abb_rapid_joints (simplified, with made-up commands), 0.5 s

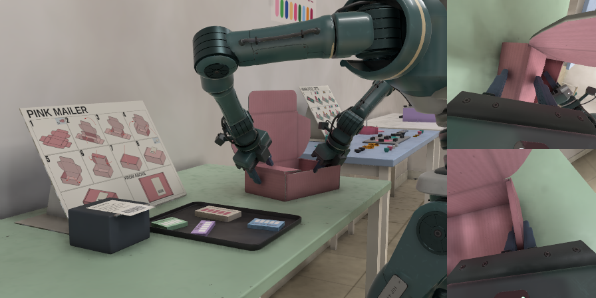R joints 81 30 -123 112 27 -66 110, 457 -120 28, 58 -2 -82, -1 -100 1, 9. L joints 83 48 -118 101 111 -17 34, 466 104 71, 24 -67 -70, -1 -72 69, 55. Torso joints 417. Base. Camera -504 1108 326, 74 -66 -14, -66 -75 -1
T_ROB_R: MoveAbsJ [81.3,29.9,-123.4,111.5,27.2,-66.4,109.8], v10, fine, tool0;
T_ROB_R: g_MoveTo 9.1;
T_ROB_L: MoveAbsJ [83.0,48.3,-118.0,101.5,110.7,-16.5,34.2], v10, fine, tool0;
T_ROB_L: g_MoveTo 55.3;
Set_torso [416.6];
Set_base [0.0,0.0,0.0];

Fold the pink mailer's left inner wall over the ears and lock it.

T_ROB_R: MoveAbsJ [79.5,28.9,-124.6,110.5,24.1,-67.7,111.9], v20, fine, tool0;
T_ROB_R: g_MoveTo 0.0;
T_ROB_L: MoveAbsJ [93.0,40.2,-127.2,108.3,59.1,-24.2,91.1], v80, fine, tool0;
T_ROB_L: g_MoveTo 50.1;
Set_base [0.2,0.1,0.0];
